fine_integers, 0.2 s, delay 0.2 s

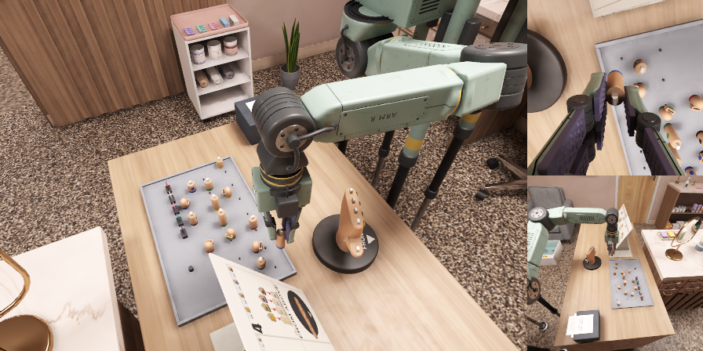R 642 296 134, 1 0 -100, 96 -28 1, 16. Base. Camera 815 594 658, -30 -61 -74, -88 47 -3
64155,29604,13371,25128,18747,213,1575,0,0,0

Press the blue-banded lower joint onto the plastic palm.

55757,30209,18598,26288,17186,100,0,-9,14,-1
